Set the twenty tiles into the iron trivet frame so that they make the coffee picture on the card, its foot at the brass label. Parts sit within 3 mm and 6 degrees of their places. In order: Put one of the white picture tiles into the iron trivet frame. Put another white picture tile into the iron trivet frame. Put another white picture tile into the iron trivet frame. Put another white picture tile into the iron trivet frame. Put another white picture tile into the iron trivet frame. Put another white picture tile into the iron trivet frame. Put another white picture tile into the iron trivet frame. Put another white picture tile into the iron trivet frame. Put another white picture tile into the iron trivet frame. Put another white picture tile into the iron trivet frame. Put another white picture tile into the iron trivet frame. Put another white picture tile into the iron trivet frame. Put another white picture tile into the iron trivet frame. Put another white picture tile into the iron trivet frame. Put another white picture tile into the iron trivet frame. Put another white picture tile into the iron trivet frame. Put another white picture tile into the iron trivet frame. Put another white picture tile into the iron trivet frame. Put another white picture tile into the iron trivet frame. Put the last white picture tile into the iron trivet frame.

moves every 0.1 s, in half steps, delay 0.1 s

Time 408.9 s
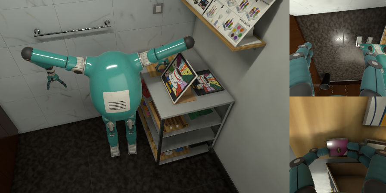C546 R546810626499600499596501530042t500470629i512529630m488529630e582706579 L312827588500600499599500516126t500575645i512426647m488426647e314708544

R500480500
R505470506500504500500t500504499
R513466513500514500500i500496499m500496499
R524470527500528500500t500505498
R536478543500546500500
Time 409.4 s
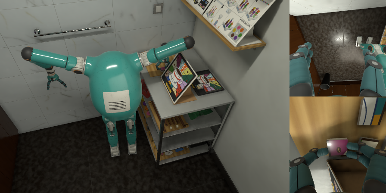C546 R547805627499600499597501525041t500470630i512528630m488528630e581704576 L312827588500600500599500516126t500575645i512426647m488426647e314708544

R545488559500564500500t500507498i500495499m500495499
R551496572500578500500
R552500581500584500500t500508497i500493498m500493498
R549500583500586500500
R545500587500586500500t500509496i500492497m500492497
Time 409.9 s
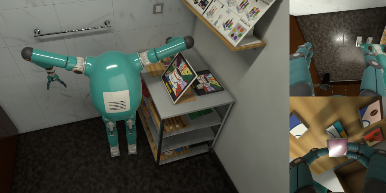C546 R559802644499600499594500465041t500470630i512528631m488528631e582708583 L312827588500600499599500516126t500575645i512426647m488426647e314708544

R541500589500586500500
R536504586500580500500
R528510575502568499500t500511496i500491497m500491497
R520514558502550499500e490524543
R512514539502532499500e491516535
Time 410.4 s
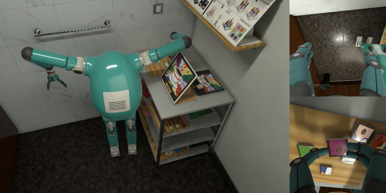C546 R569803667499600499544499410040t500470630i512528631m488528631e581718599 L312827588500600499599500516126t500575645i512426647m488426647e314708544

R504510522502516499500e493508521
R503504508502506499500
hold
hold
hold
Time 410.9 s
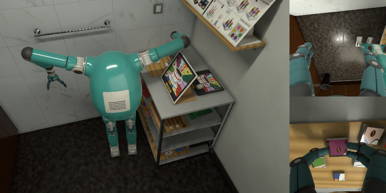C546 R571805673499600499529500404040t500470630i512528631m488528631e580720604 L312827588500600500599500516126t500575645i512426647m488426647e314708544

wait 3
R500512500499500498500
R501522502
R501522502499500498500
R501514502
R500508500
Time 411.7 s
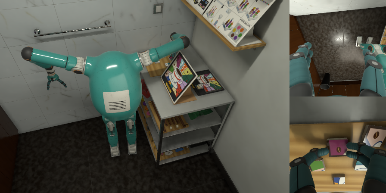C546 R571809673500600499530499404040t500470630i512528631m488528631e579721605 L312827588500600499599500516126t500575645i512426647m488426647e314708544

R500506500
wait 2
Rt500509497i500493498m500493498
Rt500503499i500497499m500497499
R500498500t500499500i500501500m500501500
Rt500498500i500502500m500502500
Rt500496500i500504500m500504500
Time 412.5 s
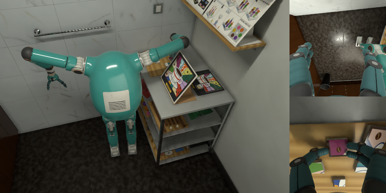C546 R571810673501600499530499404041t500470630i512528631m488528631e579722606 L312827588500600499599500516126t500575645i512426647m488426647e314708544

Rt500497500
hold
Rt500500499
R500498500
R500490500
R500480500500502500500
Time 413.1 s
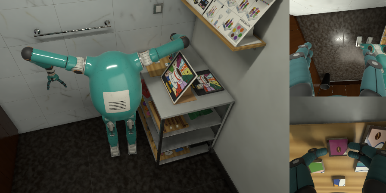C546 R571810673501600499530499404047t500467630i512531631m488532631e579722606 L312827588500600499599500516126t500575645i512426647m488426647e314708544

R500474500500510500500
R500472500500520500500
R500478500500538500500
R500486500498554501500
R500494500498570501500
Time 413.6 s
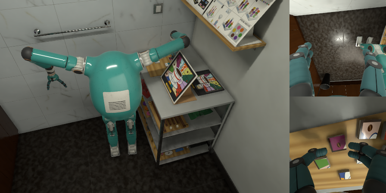C546 R571803673501600499508499400047t500467629i512532631m488532631e580720604 L312827588500600500599500516126t500575645i512426647m488426647e314708544

R500498500500582500500
R500500500500586500500
R500500500500586500500
R500502500500588500500
R500502500500584500500
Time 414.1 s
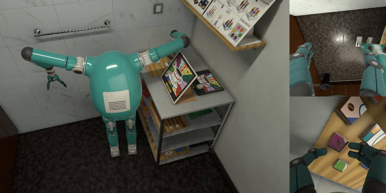C546 R571803673500600498437499423047t500467629i512532631m488532631e580720604 L312827588500600500599500516126t500575645i512426647m488426647e314708544

R498508501500574500500
R500514500500560500500
R500516500500542500500
R500514500500524500500
R500508500500510500500
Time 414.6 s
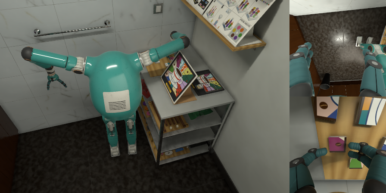C546 R571806673500600498405499468047t500467629i512532631m488532631e579721605 L312827588500600499599500516126t500575645i512426647m488426647e314708544

R500504500
hold
hold
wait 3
R500510500
R500520500
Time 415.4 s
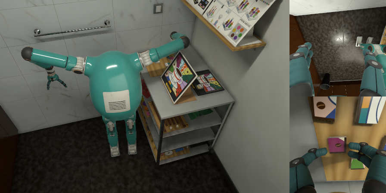C546 R571807673500600498405499470047t500467629i512532631m488532631e579721605 L312827588500600500599500516126t500575645i512426647m488426647e314708544

R500520500e498500504
R500514500e496494505
R500506500503500500500e500498500
R500502500
hold
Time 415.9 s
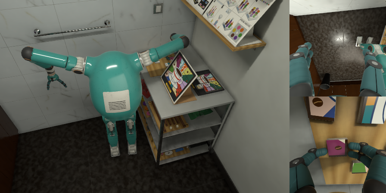C546 R571811673500600499405500470047t500467629i512532631m488532631e579721606 L312827588500600499599500516126t500575645i512426647m488426647e314708544

hold
hold
R500502500
Rt500508500i500492500m500492500
Rt500500501i500500499m500499500
Rt500505499i500496499m500496499
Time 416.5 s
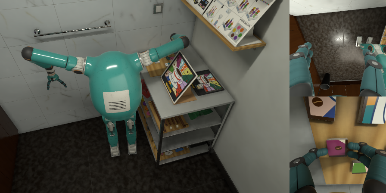C546 R571811673500600499405500470042t500470630i512529631m488529631e579722606 L312827588500600500599500516126t500575645i512426647m488426647e314708544

hold
R500500500m500497499
hold
R500492500
R500480500
R506470495500504500500t500504498i500497499m500497499
R515464483500510500500
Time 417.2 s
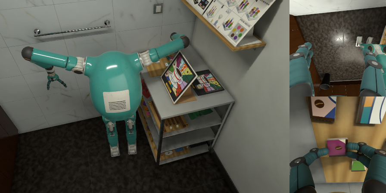C546 R571808673500600499404500470041t500470630i512528631m488528631e579721605 L312827588500600499599500516126t500575645i512426647m488426647e314708544

R530468467500520500500t500505498i500495499m500496499
R546478452499532498500
R564488435499546498500t500506498i500494498m500495498
R576496426500554497500
R590498420500560497500t500508497m500494498
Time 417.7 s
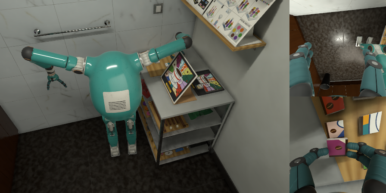C546 R583802661501600498400501500041t500470630i512528631m488528631e582715595 L312827588500600500599500516126t500575645i512426647m488426647e314708544

R594500422499560498500i500493497m500493498
R595500427499560498500
R597500430498562497500t500510496i500492497
R601500434498562497500
R605500439498560497500t500511496i500491497m500491497
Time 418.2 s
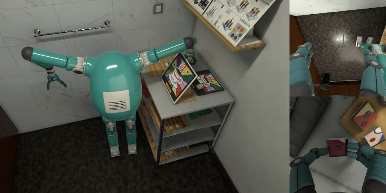C546 R609802641502600496416504554041t500470630i512528631m488528631e582709582 L312827588500600500599500516126t500575645i512426647m488426647e314708544

R607500442498560497500
R608500447498560497500
R601504454498556497500
R590512463499548498500
R570516473499534498500
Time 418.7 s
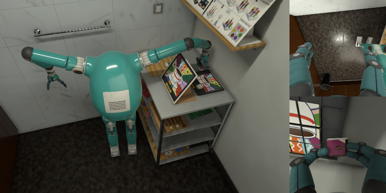C546 R637803627501600493457507590040t500470630i512528631m488528631e583713586 L312827588500600500599500516126t500575645i512426647m488426647e314708544

R548514483499522498500
R527510492499512498500
R512504496
hold
hold
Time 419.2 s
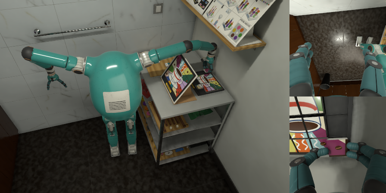C546 R647805624501600492471507595040t500470630i512528631m488528631e584724594 L312827588500600500599500516126t500575645i512426647m488426647e314708544

hold
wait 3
R503508500
R505518504501500502500
R504520502
R503516500
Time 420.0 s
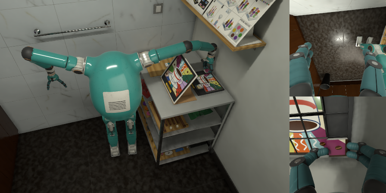C546 R647807625501600493471507595040t500470630i512528631m488528631e584726595 L312827588500600500599500516126t500575645i512426647m488426647e314708544

R500510500
R498506501
R500502503
hold
R500500500
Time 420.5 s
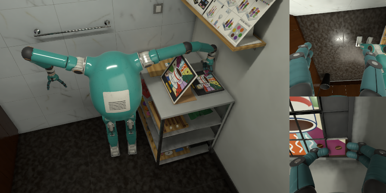C546 R647810625500600493471507595040t500470630i512528631m488528631e584728596 L312827588500600500599500516126t500575645i512426647m488426647e314708544

hold
Rt500509496i500493497m500494498
Rt500503499i500498499m500498499
R500498500t500499500i500501500m500501500
Rt500498500i500502500m500502500
Rt500496500i500504500m500504500
Rt500497500i500503500m500503500
hold
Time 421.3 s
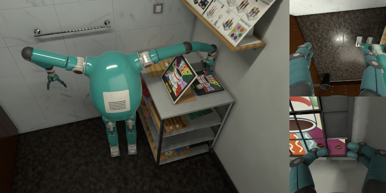C546 R647810625500600493471507595044t500468630i512530631m488530631e584728596 L312827588500600500599500516126t500575645i512426647m488426647e314708544

hold
hold
R500490500t500500499
R498478501500498500500
R493470513502490499500
R481472527500478500500
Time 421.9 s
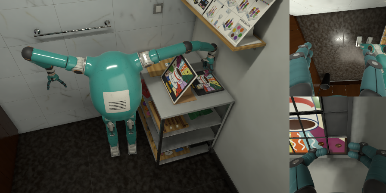C546 R647806625501600493469507595047t500467629i512531631m488531631e584726596 L312827588500600500599500516126t500575645i512426647m488426647e314708544

R467478549501460502500
R453488567501440502500
R440494582501422502500
R426498590501410502500
R417500592501406502500
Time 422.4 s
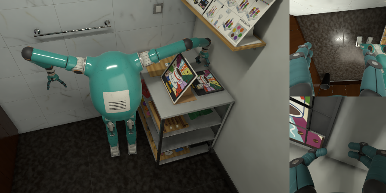C546 R637802639502600495432505573047t500467629i512532631m488531631e583720595 L312827588500600499599500516126t500575645i512426647m488426647e314708544

R413500587501406502500e493492518
R408500584501406502500e492492522
R406498578501406502500
R401504572500406503500
R397500567500406503500
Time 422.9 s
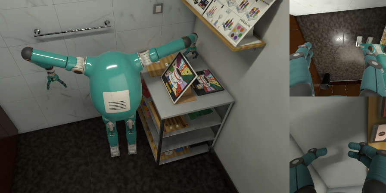C546 R610802664503600499401503483047t500467629i512532631m488532631e581718599 L312827588500600499599500516126t500575645i512426647m488426647e314708544

R394500559500404503500
R390500554498404501500
R388500548498406501500
R386500545498406501500
R387500537498408501500
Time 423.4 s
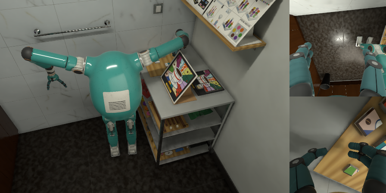C546 R583802678501600500445500417047t500467629i512532631m488532631e578720607 L312827588500600499599500516126t500575645i512426647m488426647e314708544

R386502530498410501500
R397508524498418501500e479506539
R412516517498434501500e480508536
R437520511500456500500e485510527
R464518505500476500500e489504516
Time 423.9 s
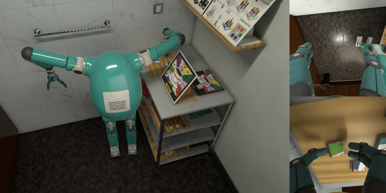C546 R553805685501600499523499403047t500467629i512532631m488532631e573722617 L312827588500600500599500516126t500575645i512426647m488426647e314708544

R483512501498488501500e495504509
R496502501
hold
hold
hold
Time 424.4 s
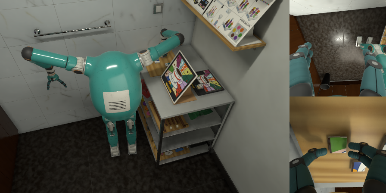C546 R550807686500600498531498405047t500467629i512532631m488532631e572723620 L312827588500600500599500516126t500575645i512426647m488426647e314708544

hold
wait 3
R500510500502502499500
R500520500
R500522500
R500516500
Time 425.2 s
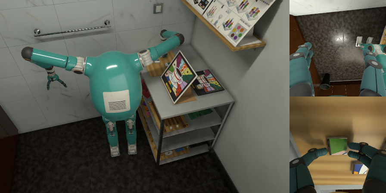C546 R550809686501600499530499405047t500467629i512532631m488532631e571724620 L312827588500600499599500516126t500575645i512426647m488426647e314708544

hold
hold
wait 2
R501500502t500504500i500496500m500496500
Rt500511500i500489500m500489500
Rt500503500i500497500m500497500
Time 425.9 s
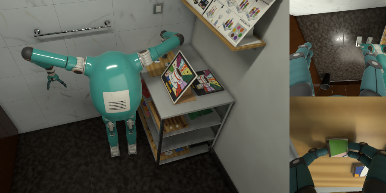C546 R550811686501600499530499405043t500469629i512530631m488530631e571725620 L312827588500600500599500516126t500575645i512426647m488426647e314708544

Rt500502499i500498499m500498499
Rt500503498
R500502500t500505498i500497499m500497499
R500498500
R500486500
R503474498
